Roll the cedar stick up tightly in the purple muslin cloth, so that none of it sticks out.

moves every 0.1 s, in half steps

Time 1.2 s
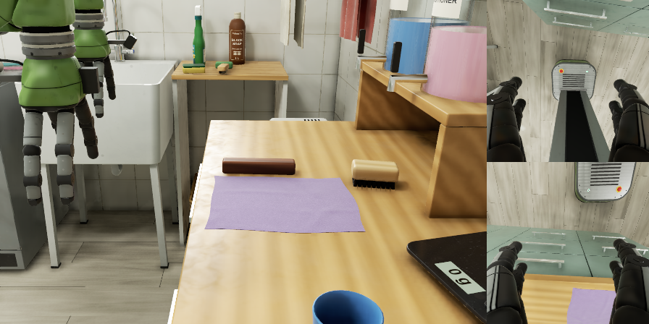C522 R440559385500600500488500599126t518426647i518574647m482574647r482426647e371523404 L421559476500600500512500401126t518574647i518426647m482426647r482574647e353518505

hold
B504497498
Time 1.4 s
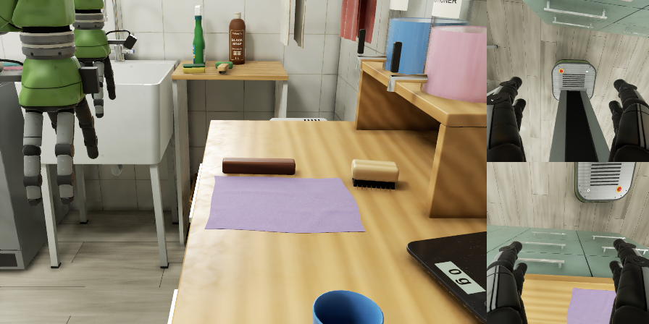C522 R440559385500600500488500599126t518426647i518574647m482574647r482426647e371523404 L421559476500600500512500401126t518574647i518426647m482426647r482574647e353518505

B513490493
R503500499 L503500499 B524481487
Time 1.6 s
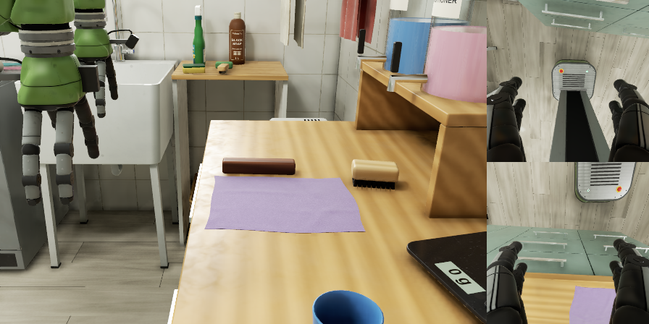C522 R442558382501600500490500599126t518426647i518574647m482574647r482426647e373523402 L424559474501600499510499401126t518574647i518426647m482426647r482574647e356518503

B534473482
R512508490 B541467479
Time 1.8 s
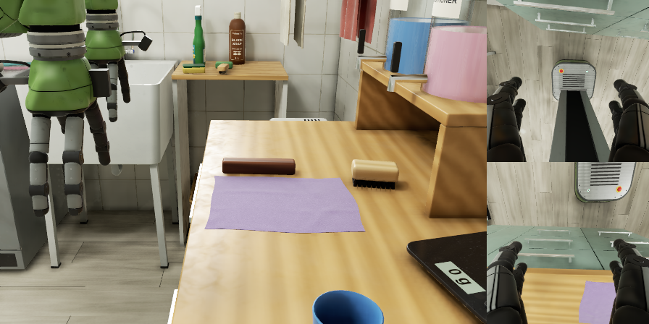C522 R449559374501600500493500600126t518426647i518574647m482574647r482426647e380523397 L434559466500600500507500400126t518574647i518426647m482426647r482574647e366518498

B545465477
B545465477
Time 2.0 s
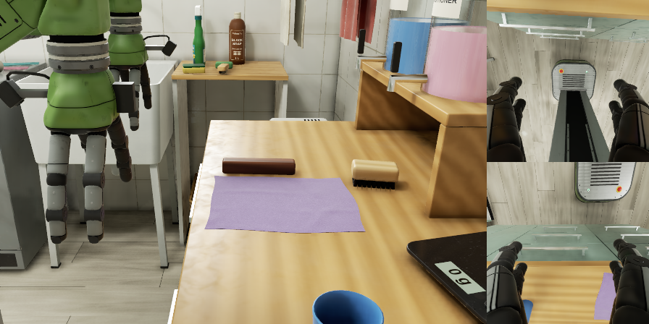C522 R459560362500600500496500600126t518426647i518574647m482574647r482426647e388523389 L447559455500600500504500400126t518574647i518426647m482426647r482574647e378518491

B540468478
B532474482
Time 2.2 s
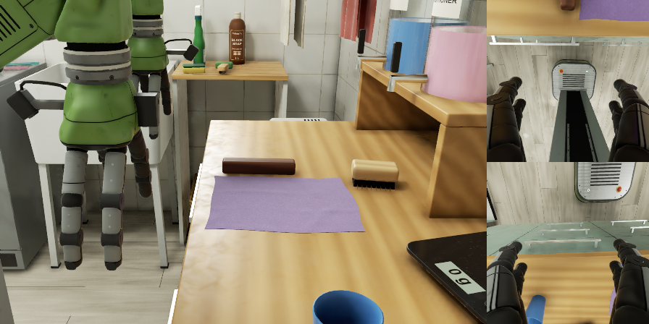C522 R466560353499600501499499600126t518426647i518574647m482574647r482426647e396523382 L457560445499600500501500400126t518574647i518426647m482426647r482574647e389518484

B522483488
B510493495
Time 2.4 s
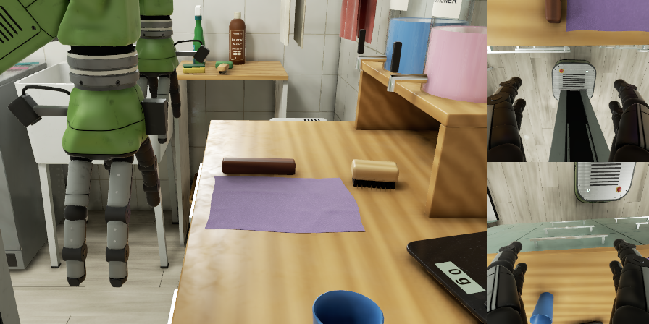C522 R468560348500600501501499600126t518426647i518574647m482574647r482426647e400522378 L461559441500600500499500400126t518574647i518426647m482426647r482574647e395518480

hold
hold
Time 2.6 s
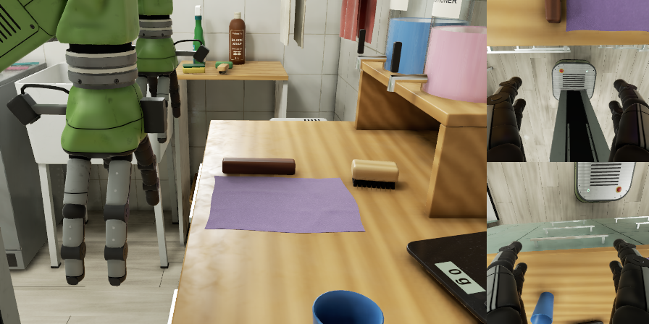C522 R467559349500600500501500600126t518426647i518574647m482574647r482426647e400522377 L460559442500600500499500400126t518574647i518426647m482426647r482574647e396518479

hold
hold
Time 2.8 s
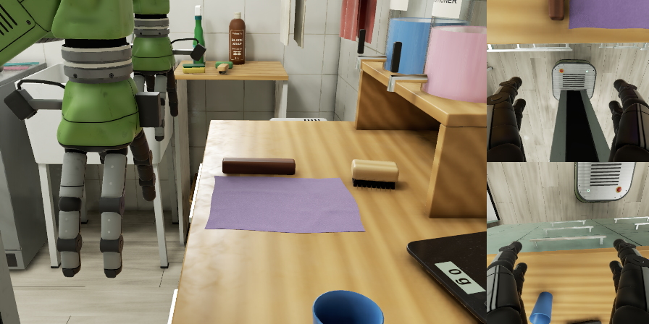C522 R467559350500600500501500600126t518426647i518574647m482574647r482426647e400522377 L459559443500600500499500400126t518574647i518426647m482426647r482574647e396518479

hold
hold
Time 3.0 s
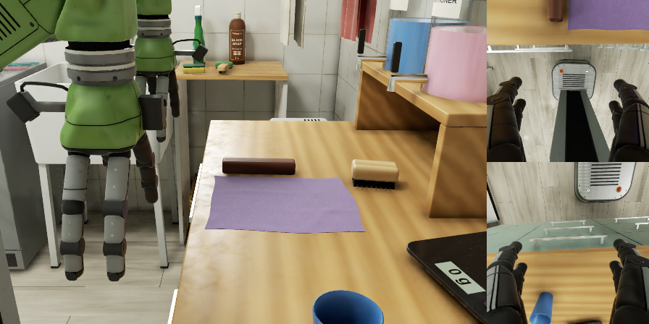C522 R468559349500600500501500600126t518426647i518574647m482574647r482426647e401523377 L460559442500600500499500400126t518574647i518426647m482426647r482574647e396518479

hold
R497498503
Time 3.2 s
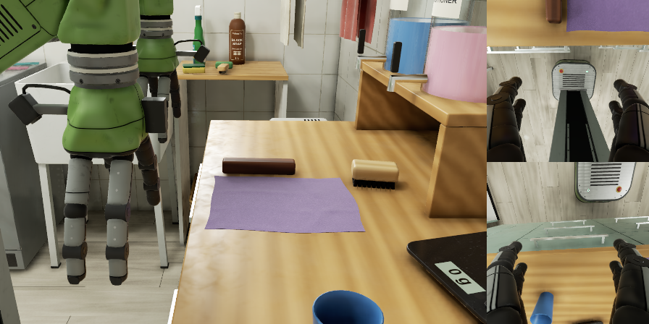C522 R468560349500600500501500600126t518426647i518574647m482574647r482426647e401523377 L461559442500600500499500400126t518574647i518426647m482426647r482574647e396518479

hold
Rt500502500i500499500m500499500r500501500 Lt500498500i500502500m500502500r500498500
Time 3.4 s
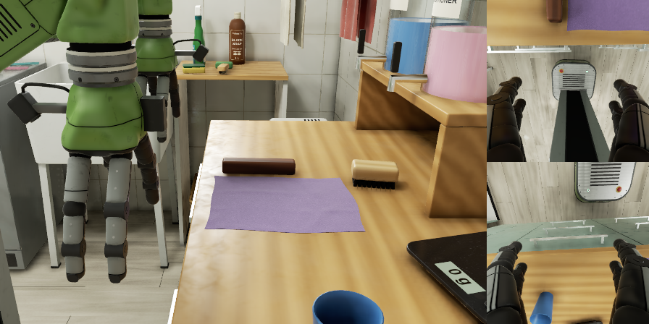C522 R468559349500600500501500600126t518426647i518574647m482574647r482426647e401523377 L460559442500600500499500400126t518574647i518426647m482426647r482574647e396518479

R507498505500492500500t500507500i500493500m500493500r500507500 L508498503t500493500i500507500m500507500r500493500
R517498511500480500500t500512500i500488500m500488500r500512500 L520498503t500488500i500512500m500512500r500488500
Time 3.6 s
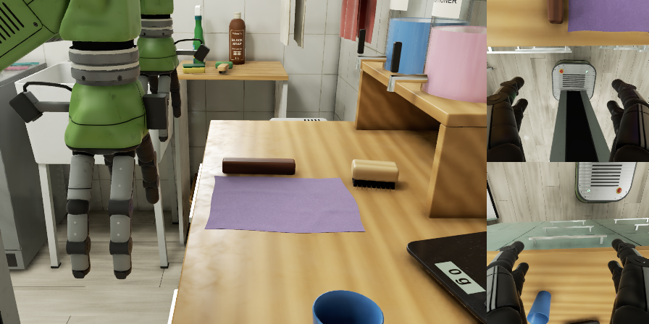C522 R468559350500600500498500600126t518429647i518571647m482571647r482429647e401522377 L461559442500600500499500400126t518571647i518429647m482429647r482571647e397518479

R526498516500470500500t500511500i500489500m500489500r500511500e513486494 L531498503t500489500i500511500m500511500r500489500e509502493
R533498520500462500500t500509499i500490499m500490499r500510499 L539498504t500491500i500511500m500511500r500489500
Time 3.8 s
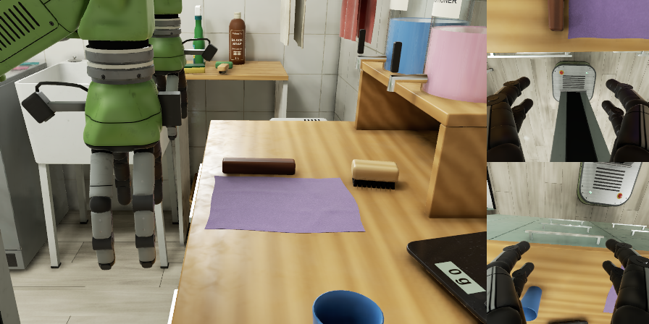C522 R472559352500600500484500599106t518439647i518561647m482561647r482439647e403521376 L465559443500600500499500400106t518561647i518439647m482439647r482561647e399518477

R542498526500454500500t500506500i500489500m500489500r500511500 L546498508t500494500i500511500m500511500r500489500
R547498530501448498500t500504500i500489500m500489500r500511500 L552498510t500496500i500511500m500511500r500489500
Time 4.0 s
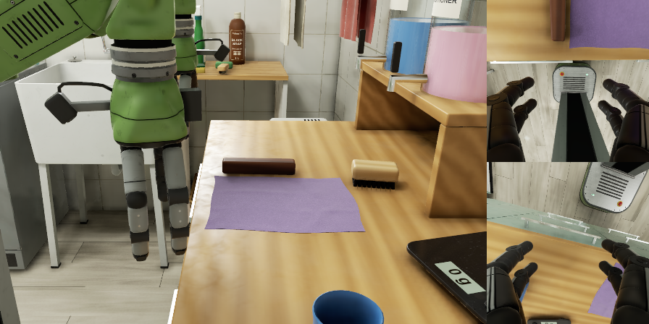C522 R477559355499600500465500594096t518443647i518555647m482555647r482445647e406520375 L471559444499600500499500400096t518557647i518445647m482445647r482555647e403517475

R550498533501444498500t500505500i500489500m500489500r500511500 L556498510t500495500i500511500m500511500r500489500
R550500533501442498500t500507500i500496500m500496500r500504500 L559500509t500493500i500504500m500504500r500496500
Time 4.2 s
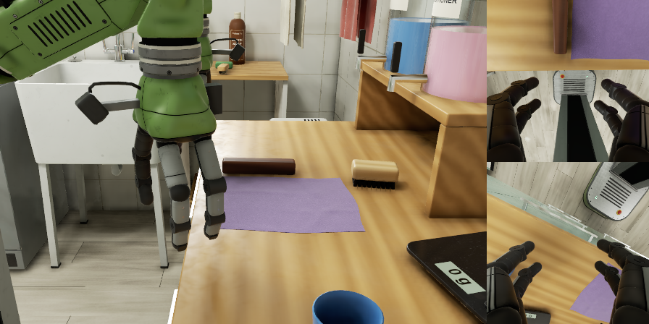C522 R483559359499600500446500584086t518446647i518548647m482548647r482452647e410519375 L477559445499600500499500400087t518554647i518452647m482452647r482548647e408517473

R550502533501442498500t500508500i500496500m500496500r500504500 L559504509t500492500i500504500m500504500r500496500
R550504533501442498500t500503500i500499500m500499500r500501500 L559504509t500497500i500501500m500501500r500499500
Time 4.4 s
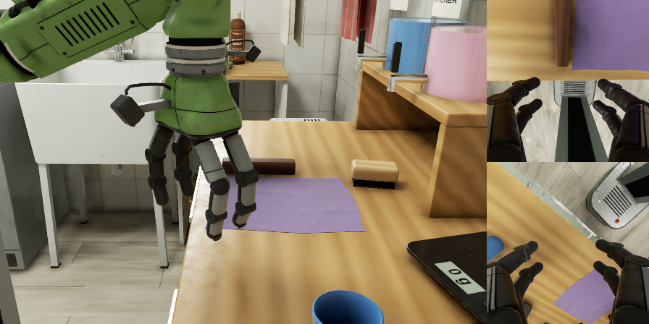C522 R488560362499600500428500570081t518451647i518547647m482547647r482453647e414518374 L484560446499600500499500400080t518549647i518453647m482453647r482547647e413517471

R550506533499442497500t500502500i500489499m500489499r500511499 L558506510t500498500i500511499m500511499r500489499
R550508533501442498500i500498500m500498500r500502500 L556508510i500502500m500502500r500498500
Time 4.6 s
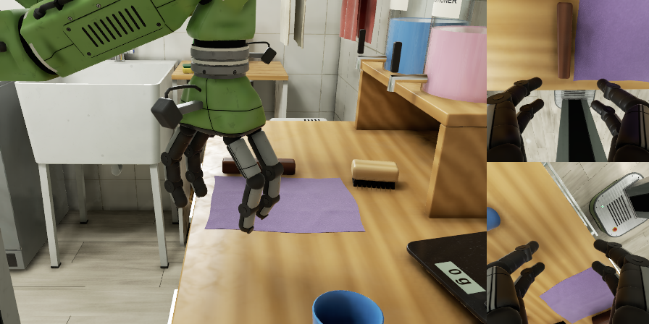C522 R494561366500600500415500552075t518451647i518543646m482543646r482457646e419518374 L491561447499600500499500400075t518549647i518457646m482457646r482543646e419517470

R546512532501444498500t500502500i500497500m500497500r500503500 L552512508t500498500i500502500m500502500r500498500
R543514528501448498500t500503500i500504500m500504500r500496500 L549514507t500497500i500496500m500496500r500504500
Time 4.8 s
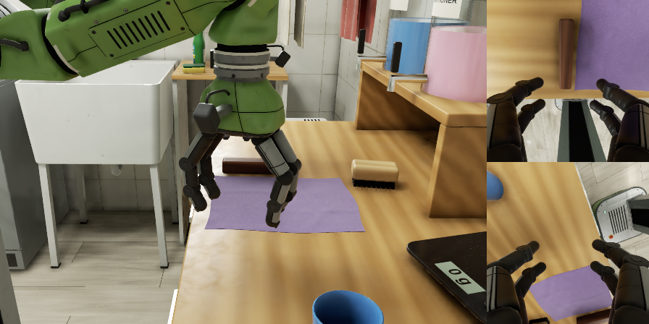C522 R499562369499600500406500533075t518452647i518543647m482543647r482457647e424517375 L497562448499600500499500400075t518548647i518457647m482457647r482543647e424517469

R536516524501454498500t500503500 L542514509t500497500
R529516519501460498500 L534514506i500498500m500498500r500502500
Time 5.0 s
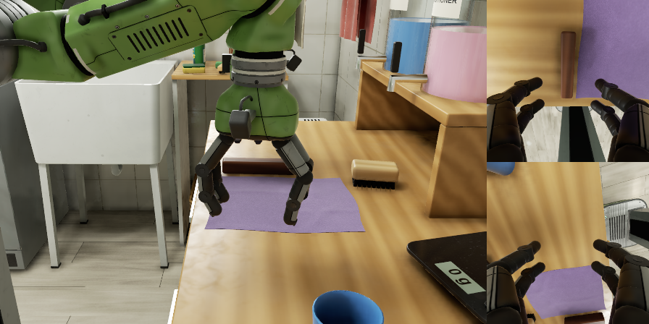C522 R504564372499600500401499517075t518454647i518545646m482545646r482455646e427517375 L502564449499600500499500400075t518546647i518455646m482455646r482545646e428517468

R522516516501468498500i500501500m500501500r500499500 L526514505
R517514512501474498500 L520514503
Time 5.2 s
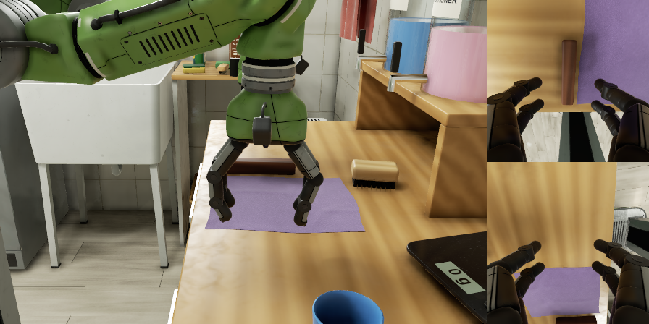C522 R506566374499600500400499505075t518455647i518545646m482545646r482455646e430517376 L504566449499600500499500400075t518546647i518455647m482455647r482545647e431517468

R508508507499484497500 L509508503
L502502501
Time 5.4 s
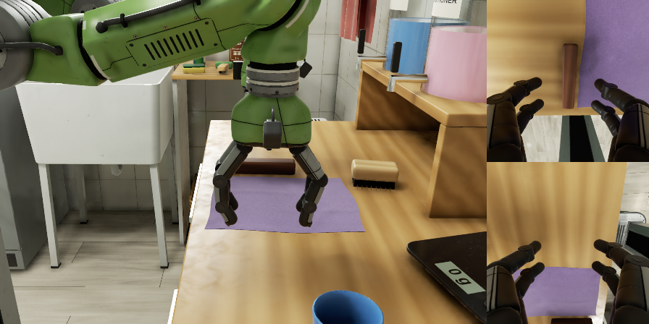C522 R507567374500600500400500500075t518455647i518545646m482545646r482455646e431517376 L505567449499600500499500400075t518546647i518455647m482455647r482545647e432517468

hold
hold
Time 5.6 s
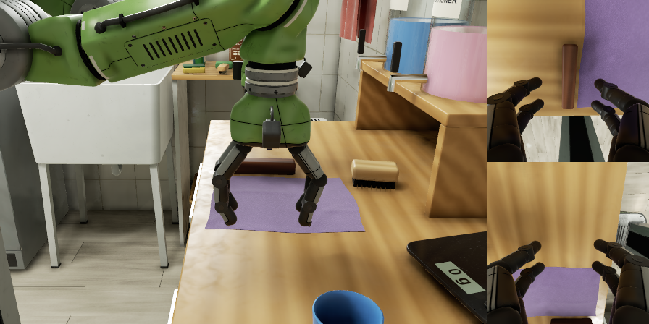C522 R507567374500600499400500500075t518455647i518545646m482545646r482455646e430517376 L506567449500600500499500400075t518546647i518455647m482455647r482545647e432517468

hold
hold
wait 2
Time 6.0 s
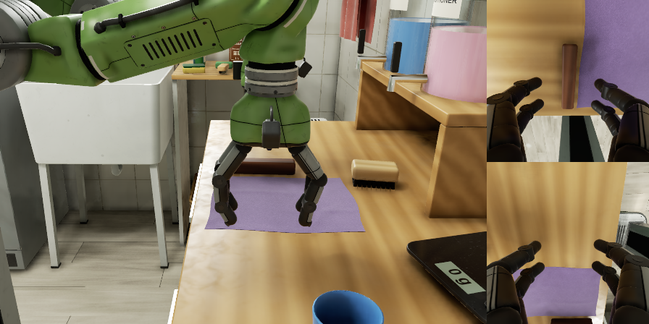C522 R507567374500600500400500500075t518455647i518545646m482545646r482455646e430517376 L506567449500600500499500400075t518546647i518455647m482455647r482545647e432517468

hold
Rt500504500i500495500m500495500r500505500 L497516501t500496500i500504500m500504500r500496500
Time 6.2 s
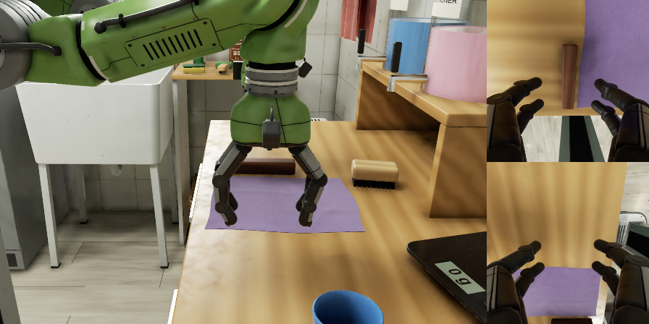C522 R507567374500600500400500500075t518455647i518545646m482545646r482455646e430517376 L506567449500600500499500400075t518545647i518455647m482455647r482545647e432517468

Rt500510500i500490500m500490500r500510500 L498536499t500490500i500510500m500510500r500490500
Rt500512500i500488500m500488500r500512500 L499548497t500488500i500512500m500512500r500488500
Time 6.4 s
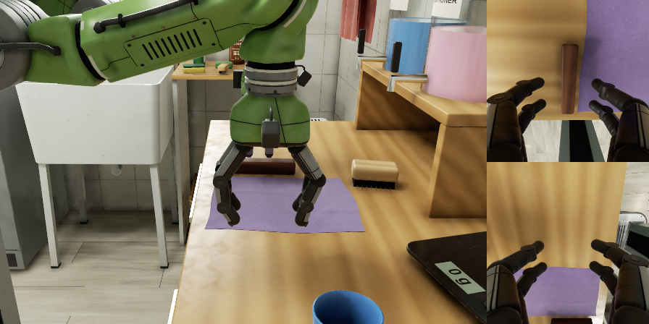C522 R507567374500600500400500500067t518459647i518541646m482541646r482459646e430517376 L506571449500600500499500400067t518541647i518458647m482458647r482542647e432519468

Rt500512500i500488500m500488500r500512500 L498552499t500488500i500512500m500512500r500488500
Rt500512500i500488500m500488500r500512500 L498544499t500488500i500512500m500512500r500488500
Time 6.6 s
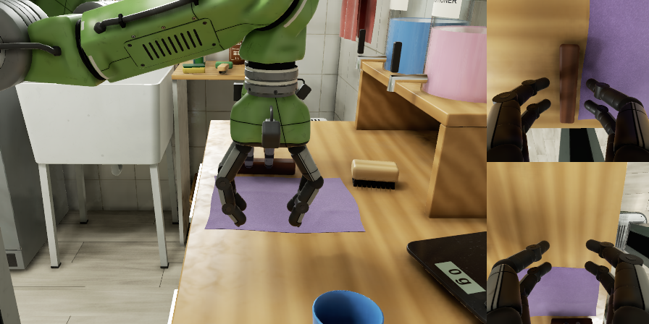C522 R507567374500600499400500500048t518468647i518532647m482532647r482468647e430517376 L506578449499600500499500400048t518532647i518467647m482467647r482533647e431521468

Rt500511500i500488500m500488500r500512500 L498530499t500487500i500512500m500512500r500488500
Rt500505499i500494499m500494499r500506499 L496514501t500487500i500512500m500512500r500488500
